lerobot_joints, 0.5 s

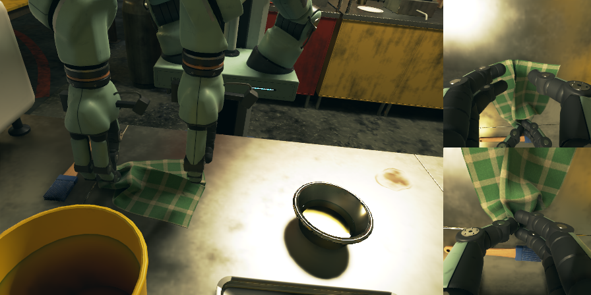R joints -12 54 -15 60 -32 81 -17, 743 -203 834, 0 0 -100, 100 0 0, 0, tips 0 -10 177, 15 5 178, -15 6 178. L joints -32 70 -27 36 -24 100 168, 736 -37 867, 0 0 -100, 100 0 0, 34, tips 0 29 176, 15 -27 178, -15 -27 178. Torso joints 380. Camera 1142 -2 1210, -80 1 -60, -5 99 9
{"right_j1.pos": -12.4, "right_j2.pos": 53.8, "right_j3.pos": -15.2, "right_j4.pos": 59.7, "right_j5.pos": -31.7, "right_j6.pos": 81.4, "right_j7.pos": -17.1, "right_grip.pos": 0, "right_thumb_x.pos": 0.0, "right_thumb_y.pos": -10.0, "right_thumb_z.pos": 176.6, "right_index_x.pos": 15.2, "right_index_y.pos": 5.3, "right_index_z.pos": 178.4, "right_middle_x.pos": -15.2, "right_middle_y.pos": 6.3, "right_middle_z.pos": 178.3, "left_j1.pos": -31.6, "left_j2.pos": 70.1, "left_j3.pos": -27.2, "left_j4.pos": 36.4, "left_j5.pos": -24.0, "left_j6.pos": 100.0, "left_j7.pos": 168.0, "left_grip.pos": 22, "left_thumb_x.pos": 0.0, "left_thumb_y.pos": 29.1, "left_thumb_z.pos": 176.4, "left_index_x.pos": 15.2, "left_index_y.pos": -27.0, "left_index_z.pos": 178.0, "left_middle_x.pos": -15.2, "left_middle_y.pos": -27.3, "left_middle_z.pos": 178.0, "t1.pos": 380.4}

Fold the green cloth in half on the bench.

{"right_j1.pos": -12.5, "right_j2.pos": 53.7, "right_j3.pos": -15.2, "right_j4.pos": 59.8, "right_j5.pos": -31.7, "right_j6.pos": 81.3, "right_j7.pos": -17.0, "right_grip.pos": 0, "right_thumb_x.pos": 0.0, "right_thumb_y.pos": 0.1, "right_thumb_z.pos": 172.4, "right_index_x.pos": 15.2, "right_index_y.pos": -3.4, "right_index_z.pos": 174.4, "right_middle_x.pos": -15.2, "right_middle_y.pos": -1.5, "right_middle_z.pos": 175.1, "left_j1.pos": -32.0, "left_j2.pos": 71.2, "left_j3.pos": -26.6, "left_j4.pos": 39.3, "left_j5.pos": -21.9, "left_j6.pos": 94.8, "left_j7.pos": 170.8, "left_grip.pos": 20, "left_thumb_x.pos": 0.0, "left_thumb_y.pos": 28.1, "left_thumb_z.pos": 176.4, "left_index_x.pos": 15.2, "left_index_y.pos": -26.0, "left_index_z.pos": 177.9, "left_middle_x.pos": -15.2, "left_middle_y.pos": -26.3, "left_middle_z.pos": 178.0, "t1.pos": 380.3}
